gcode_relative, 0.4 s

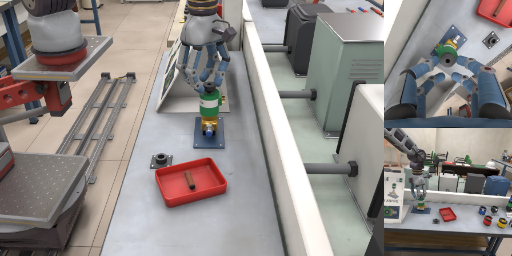R 792 -315 128, 0 -1 -100, -68 -73 0, 31, tips 19 -24 147, 18 23 147, -18 14 144, -18 -14 144. Base. Camera 866 -1019 463, -12 83 -54, 99 13 -2

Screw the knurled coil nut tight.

G91 G1 X-3.6 Y-15.1 Z0.3 A0.0 B0.4 C49.0 S34.8
M100 (thumb) 0.0 1.7 0.1
M100 (index) 0.0 -3.3 0.5
M100 (middle) 0.0 4.1 1.7
M100 (ring) 0.0 -4.5 1.9
